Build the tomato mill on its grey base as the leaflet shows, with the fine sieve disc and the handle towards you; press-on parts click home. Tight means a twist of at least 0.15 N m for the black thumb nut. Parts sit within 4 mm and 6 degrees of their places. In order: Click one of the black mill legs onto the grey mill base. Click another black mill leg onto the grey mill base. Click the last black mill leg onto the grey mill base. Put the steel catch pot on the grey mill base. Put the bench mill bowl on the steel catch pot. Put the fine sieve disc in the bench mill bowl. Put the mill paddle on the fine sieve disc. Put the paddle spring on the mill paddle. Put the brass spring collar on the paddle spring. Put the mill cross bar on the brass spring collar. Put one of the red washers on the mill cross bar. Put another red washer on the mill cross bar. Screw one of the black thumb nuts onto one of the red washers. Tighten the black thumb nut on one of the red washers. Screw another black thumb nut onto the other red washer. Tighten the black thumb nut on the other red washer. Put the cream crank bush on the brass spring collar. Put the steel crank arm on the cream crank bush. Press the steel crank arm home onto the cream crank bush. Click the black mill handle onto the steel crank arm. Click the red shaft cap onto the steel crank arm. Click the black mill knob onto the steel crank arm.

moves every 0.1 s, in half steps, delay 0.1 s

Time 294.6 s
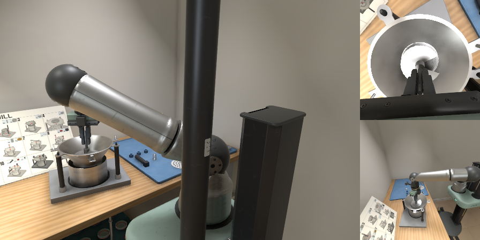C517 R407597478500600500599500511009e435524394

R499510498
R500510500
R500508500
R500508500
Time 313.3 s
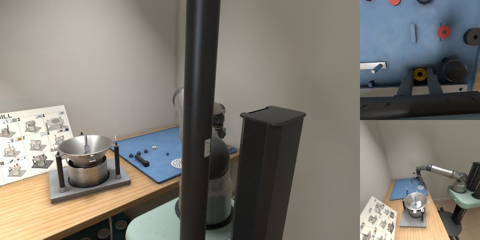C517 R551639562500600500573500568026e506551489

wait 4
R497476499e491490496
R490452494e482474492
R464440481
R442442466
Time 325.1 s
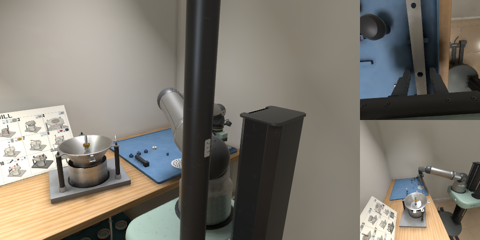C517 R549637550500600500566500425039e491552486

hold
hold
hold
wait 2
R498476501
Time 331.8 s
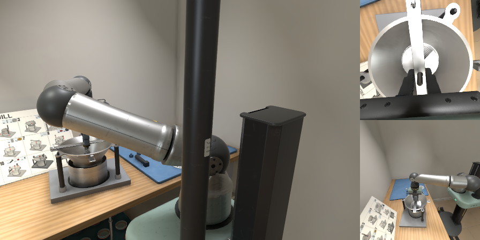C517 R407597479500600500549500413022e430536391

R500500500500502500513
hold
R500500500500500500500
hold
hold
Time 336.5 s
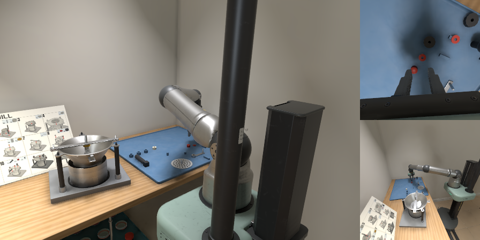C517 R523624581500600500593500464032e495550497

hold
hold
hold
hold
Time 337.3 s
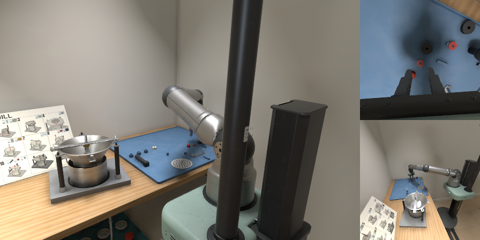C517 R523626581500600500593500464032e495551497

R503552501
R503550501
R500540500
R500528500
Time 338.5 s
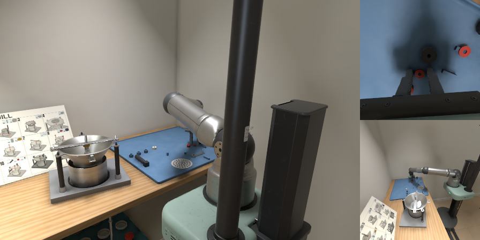C517 R524639581500600500593500464026e496558498

R500504500498500501497
hold
R500504500500500500497
hold
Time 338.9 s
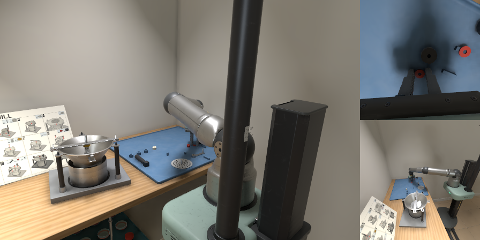C517 R524639581500600500593500464019e496558498

R500504500500500500497
hold
hold
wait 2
R496480498
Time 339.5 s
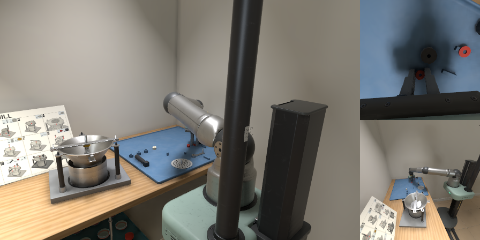C517 R524639581500600500593500464019e496558498

R491458492
R470442476e466466476
R450440460
R434446448
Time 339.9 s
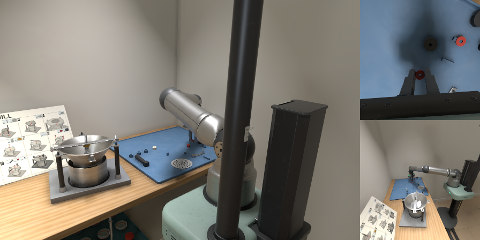C517 R517628576500600500593500464019e488550492

R429454439
R425462437e437464434
R423464438e441472432
R423466438e447472431
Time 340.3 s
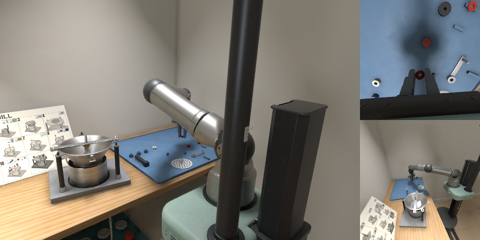C517 R501619562500600501593500464019e475541478

R423466438e453470430
R423466438499498498500e460470429
R425466437e464472428
R425464437e468474428
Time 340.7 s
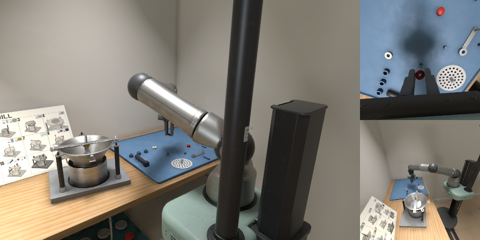C517 R483611548500600501594500465019e465534461

R423464438e471478429
R423466438e477480430
R423468438e479482431
R424464439e483484434
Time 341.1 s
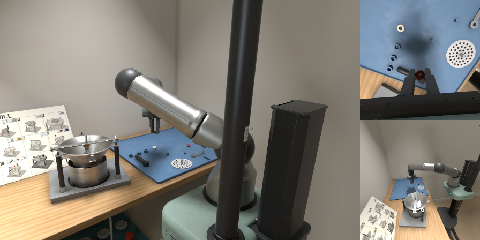C517 R466603534501600501594500465019e459529445

R425464437498498501500e488484433
R425466437e490488437
R423466438e493488439
R423466438e495488443
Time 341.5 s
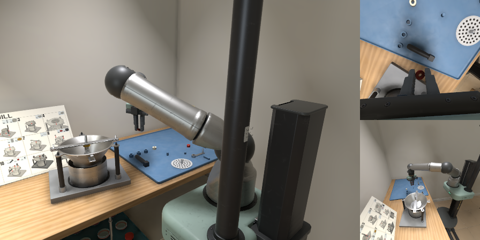C517 R449595520500600500594500466019e457526430

R425466437e496492445
R424466439e497494451
R424466439e499494454
R423466438e501496458
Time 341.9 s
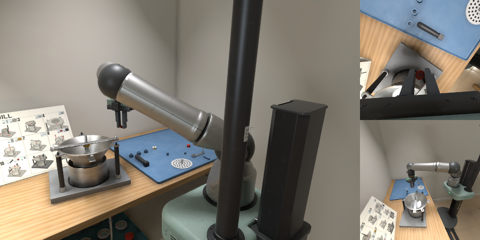C517 R432587506500600500594500466019e456525419

R422466436e502498462
R423466438e501498469
R423466438e500500472
R423470438500498500500e499504478
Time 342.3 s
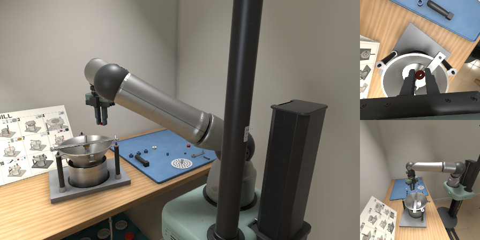C517 R415579492500600500594500466019e456525412

R422474436e497506483
R422480436e496510489
R421488434e494514494
R419502433e492520498
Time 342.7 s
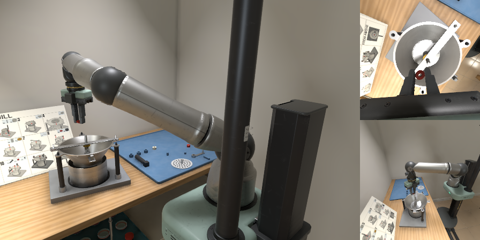C517 R397575477501600500594499467019e455527409

R423516438e488528500
R437540450
R453560462
R475558480
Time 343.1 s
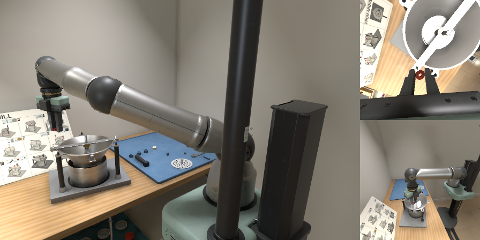C517 R383583465501600500594499467019e452534409

R491544492
R499524498
hold
hold
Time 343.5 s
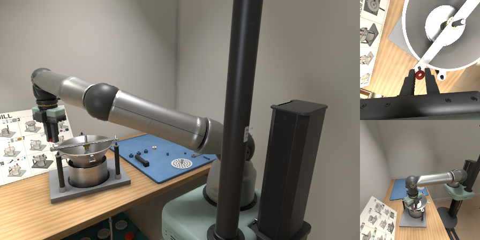C517 R382589464500600500594500467019e452536407

R501500502
R500506500
R500510500
R498510501
R498510501
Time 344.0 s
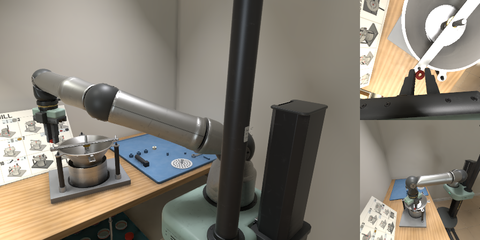C517 R382590464500600500594500467019e451537407

R500510500
R500510500
R500510500
R500510500
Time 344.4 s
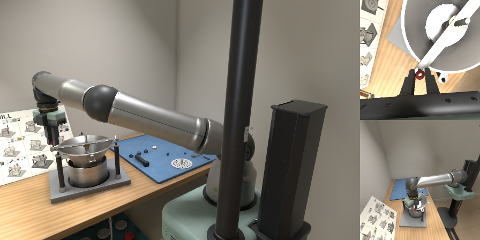C517 R382593464500600500594500467019e451538407

R500508500500500500497e497510495
R500508500
R499508498500500500497
hold
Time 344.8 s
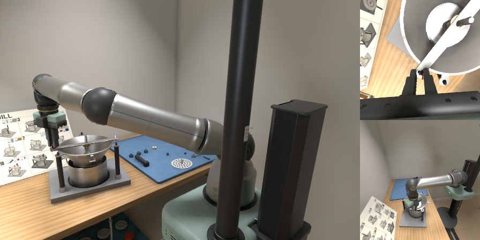C517 R382595464500600500594500467011e451539406

R500502500500500500497
hold
R500500500
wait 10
R502480499500500500492
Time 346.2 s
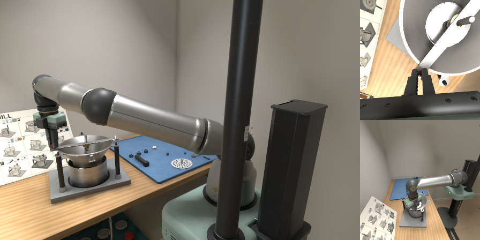C517 R382595464500600500594500467008e451539406

R505462493500500500524
R518448478
R531452462
R543472450e525470431
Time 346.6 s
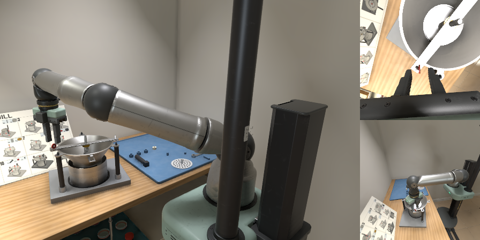C517 R385586461500600500594500467032e454532400

R549490445e526480421
R540502452
R526506469
R513506486
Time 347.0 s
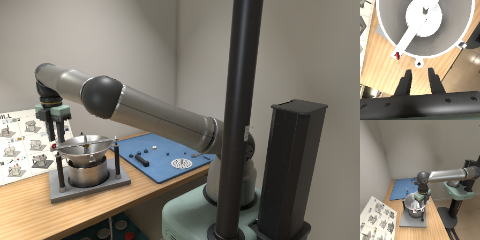C517 R394584450500600500594500467032e459529387

hold
hold
hold
R501484502502494499500
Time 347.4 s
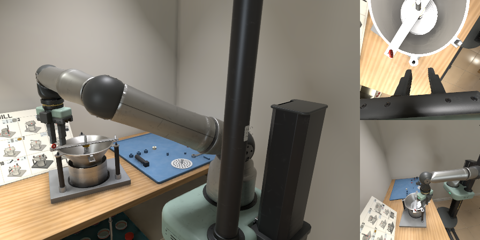C517 R395585449500600500594500467032e459529386

R500468504506488499500
R499470507510480497500
R499482510514472497500
R498490513515470498500
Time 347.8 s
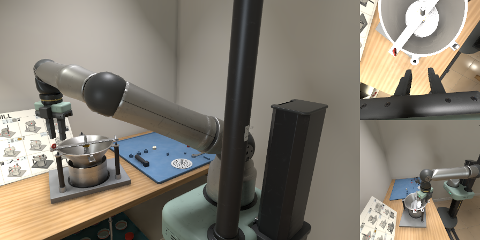C517 R395580450501600506598500478032e460527385

R497494511515468498500e503508485
R495498512515468498500
R495502512516468500500
R498502513517468502500
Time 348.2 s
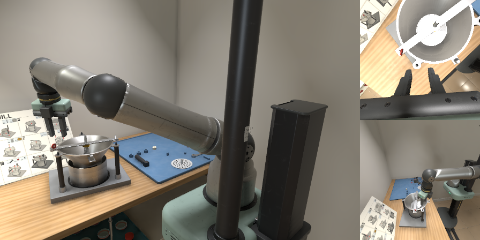C517 R394579453499598518600500503032e462527382

R497504511517468502500
R494506510518468504500
R494508510516468505500e512502473
R494508510515468506500e511500475
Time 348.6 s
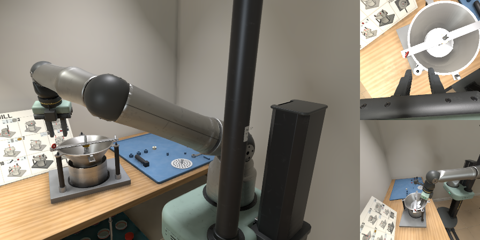C517 R393580456491595530596500528032e464527376

R493508511515468506500e515494478
R494508510516468507500e518490478
R493508508514468508500e520486482
R493508508514468508500e518482487
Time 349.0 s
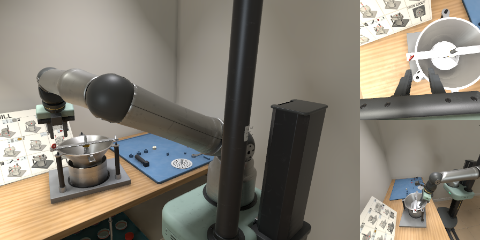C517 R391582458478591536586500551032e468525372

R492510509515468510500e518478492
R492510507513468511500e521470500
R493510508511468512500e521462509
R492510507510466513500e522456518
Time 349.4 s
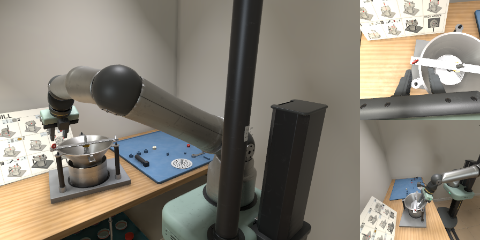C517 R390584460462584538570500571032e472518372

R491510505510466513500e521450529
R493510504510470513500e521446541
R494508506507472512500e519448549
R495506503506476510500
